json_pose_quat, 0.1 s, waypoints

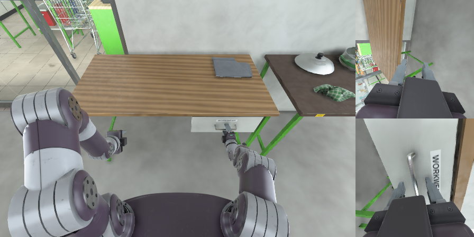R 640 -331 71, 98 1 -19, 19 -1 98, 56. L 428 267 309, 68 0 -73, -73 0 -68, 43. Base. Head 0 52. Camera 18 0 974, 62 0 -79, 0 -100 0
{"right": {"position": [0.640, -0.331, 0.071], "rotation": [0.446, 0.547, 0.546, 0.452], "gripper": 0.056}, "left": {"position": [0.428, 0.267, 0.309], "rotation": [0.261, -0.658, 0.657, -0.258], "gripper": 0.043}, "base": [0.000, 0.000, 0.000], "head": [-0.001, 0.902]}

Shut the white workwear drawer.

{"right": {"position": [0.599, -0.332, 0.079], "rotation": [0.446, 0.546, 0.547, 0.451]}, "base": [0.000, 0.000, 0.001], "head": [-0.011, 0.902]}
